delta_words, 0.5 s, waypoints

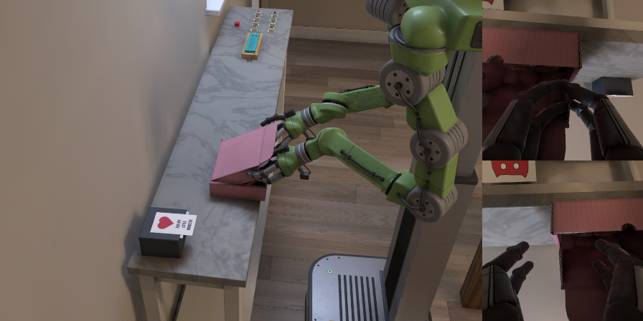R 76 1067 1402, -82 57 11, -14 -1 -99, 104, tips 18 -60 147, 18 60 147, -18 58 147, -18 -58 147. L 41 1062 1223, -83 55 11, -11 2 -99, 0, tips 20 1 143, 18 -8 145, -18 3 141, -18 15 148. Base. Camera 1154, 0 64 77, 100 0 0

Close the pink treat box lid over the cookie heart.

R right 24 up 13 tipaway 1 close 3t500502500i500499500m500500500r500500499 L down 6 tipright 2t499477483i500541469m500529475r500450464 B500500500
